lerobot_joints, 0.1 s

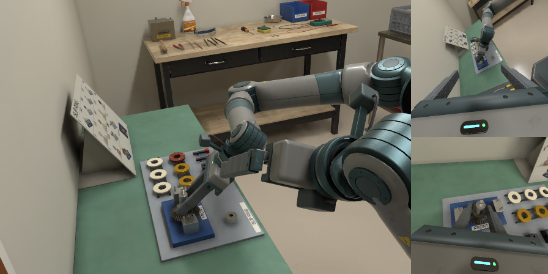R joints 70 52 -74 123 -144 99 89, 660 -334 68, 61 -31 -73, -45 -89 0, 43. L joints 75 24 -31 96 101 -91 132, 615 23 348, 2 -82 -56, -88 25 -40, 128. Torso joints 660. Base. Camera 863 439 685, -30 -83 -47, -92 38 -8
{"right_j1.pos": 70.0, "right_j2.pos": 51.5, "right_j3.pos": -73.9, "right_j4.pos": 122.8, "right_j5.pos": -144.2, "right_j6.pos": 98.7, "right_j7.pos": 89.3, "right_grip.pos": 33, "left_j1.pos": 74.7, "left_j2.pos": 24.1, "left_j3.pos": -31.5, "left_j4.pos": 96.2, "left_j5.pos": 100.6, "left_j6.pos": -90.6, "left_j7.pos": 132.3, "left_grip.pos": 100, "t1.pos": 660.2, "forward.pos": 0.0, "left.pos": 0.0, "turn_left.pos": 0.0}

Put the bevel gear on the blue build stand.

{"right_j1.pos": 70.1, "right_j2.pos": 51.4, "right_j3.pos": -73.9, "right_j4.pos": 122.7, "right_j5.pos": -143.7, "right_j6.pos": 98.9, "right_j7.pos": 89.1, "right_grip.pos": 45, "left_j1.pos": 74.7, "left_j2.pos": 24.1, "left_j3.pos": -31.5, "left_j4.pos": 96.2, "left_j5.pos": 100.6, "left_j6.pos": -90.6, "left_j7.pos": 132.3, "left_grip.pos": 100, "t1.pos": 660.1, "forward.pos": 0.1, "left.pos": -0.1, "turn_left.pos": 0.0}
